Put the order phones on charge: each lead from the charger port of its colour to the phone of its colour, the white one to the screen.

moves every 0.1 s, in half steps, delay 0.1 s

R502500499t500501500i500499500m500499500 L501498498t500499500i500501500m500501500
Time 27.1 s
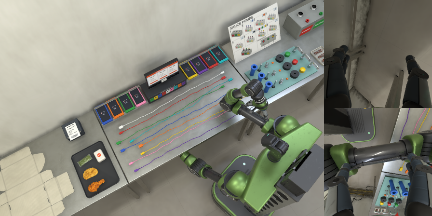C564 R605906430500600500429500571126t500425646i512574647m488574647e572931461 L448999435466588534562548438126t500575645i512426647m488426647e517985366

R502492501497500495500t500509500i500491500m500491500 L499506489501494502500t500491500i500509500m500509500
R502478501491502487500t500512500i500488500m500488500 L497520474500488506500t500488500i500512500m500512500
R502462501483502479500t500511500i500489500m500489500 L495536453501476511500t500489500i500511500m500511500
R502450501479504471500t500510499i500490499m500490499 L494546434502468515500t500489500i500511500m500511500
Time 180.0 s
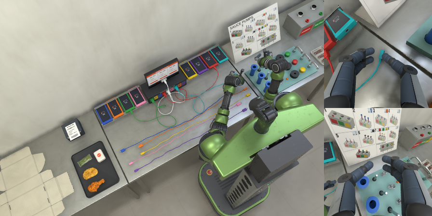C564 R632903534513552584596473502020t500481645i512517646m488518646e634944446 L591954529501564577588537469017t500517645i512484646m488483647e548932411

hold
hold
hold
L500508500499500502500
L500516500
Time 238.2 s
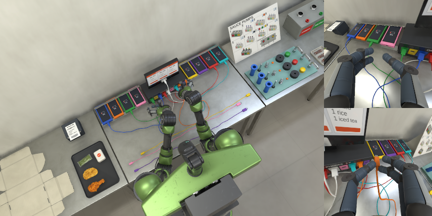C564 R499915493511549587591461510008t500487646i512518646m488507642e532946394 L439921450424552540560529575020t500519645i512482646m488483646e459943351

R384498434500490500500 L402478420500484500500
R382498433500488500500 L402478418500484500500
R381498435499488502500 L402476418500484500500
R383498436499488502500 L400476420500484500500
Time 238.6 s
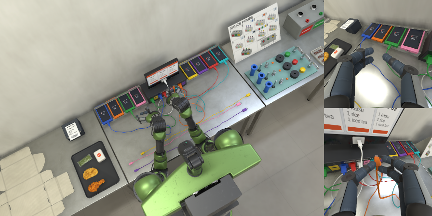C564 R478915482506549587591461516008t500487646i512518646m488507642e525946390 L421917436421552533552529580020t500519645i512482646m488483646e453946345

R384498434500490500500 L402478420500484500500
R384498434500490500500 L402478420500482500500
R384498434500490500500 L402478420500484500500
R384498434500488500500 L402476420502484501500
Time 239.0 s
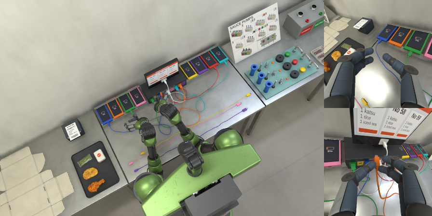C564 R456915470500549587589461521008t500487646i512518646m488507642e517944387 L403913422419552525545528585020t500519645i512482646m488483646e447947341

R385498434500488500500 L402476420501484502500
R385498434500490500500 L402476420499484502500
R385498436499490502500 L402478420500484500500
R385500436499490502500 L402478420500484500500
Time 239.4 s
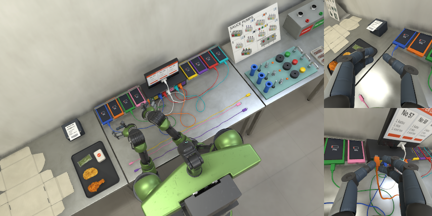C564 R435915459495549587588461527008t500487646i512518646m488507642e507941383 L386909408416552518536528589020t500519645i512482646m488483646e440948339

R385502436500488500500 L404476421500484500500
R387512437500488500500 L404476421500484500500
R388526439500490500500 L407478424500484500500
R397552446499490502500 L423480435500486500500
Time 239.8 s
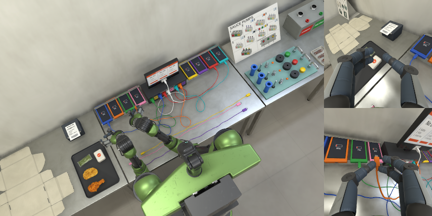C564 R414916448490549587586461532008t500487646i512518646m488507642e497936380 L368906394415552510528528592020t500519645i512482646m488483646e432947338

R407572455499490502500 L443484451500490500500
R419590465499492502500 L468490472
R427598471499492502500
R439598489 L499498496499498502500
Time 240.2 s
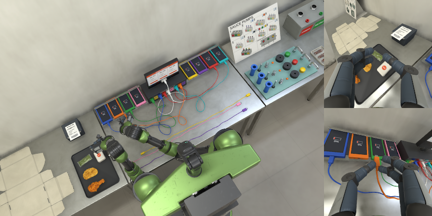C564 R396927440485549586584461537008t500487646i512518646m488507642e493934376 L356903385415553505522527594020t500519645i512482646m488483646e425945337

R450588509
R463572527
R476552533500498500500
R489530524
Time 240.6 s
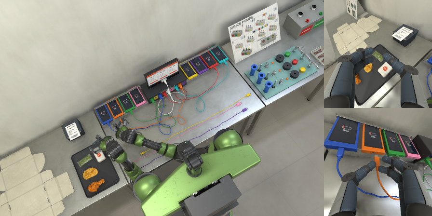C564 R386943440483549586584461538008t500487646i512518646m488507642e490932376 L355903384415552504521528594020t500519645i512482646m488483646e425946337

hold
hold
hold
hold
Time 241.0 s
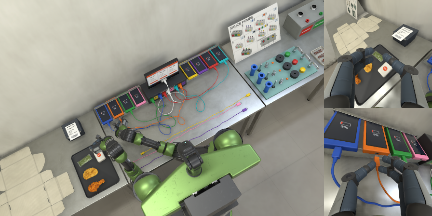C564 R384947443483549586583461539008t500487646i512518646m488507642e490931377 L355903384415552504521528594020t500519645i512482646m488483646e425946337

hold
R504498501 L504496501
R506498502 L506496502
hold
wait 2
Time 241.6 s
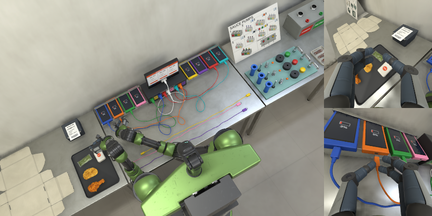C564 R385947444483549585583461539008t500487646i512518646m488507642e490931378 L356903385415552504521528594020t500519645i512482646m488483646e425945337

R501498502498500501500
R498498508
R497498510498498501500
R497498510
R498498506
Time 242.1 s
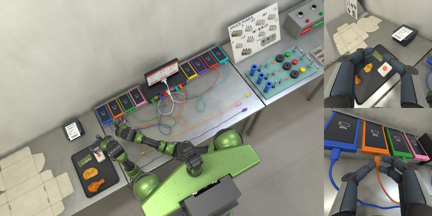C564 R384947445482550585583462540008t500487646i512518646m488507642e489931378 L356903385415552504521528594020t500519645i512482646m488483646e425945337

R499496504
R501498504
R502498507
R504498509
